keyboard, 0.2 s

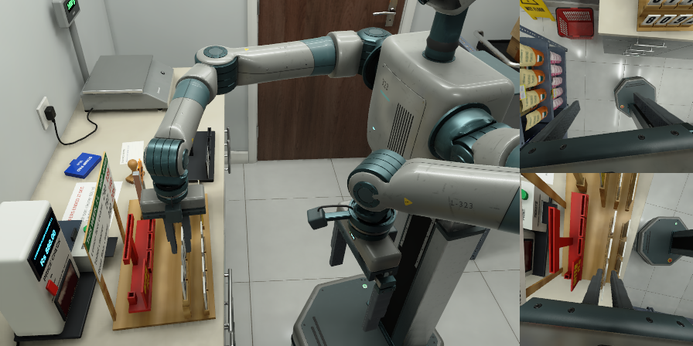R -173 770 655, 0 100 0, 99 0 14, 20. L 171 653 456, 0 100 0, -27 0 96, 128. Base. Camera 937, 1 64 77, 100 -1 0

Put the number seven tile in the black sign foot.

R> a1 f16
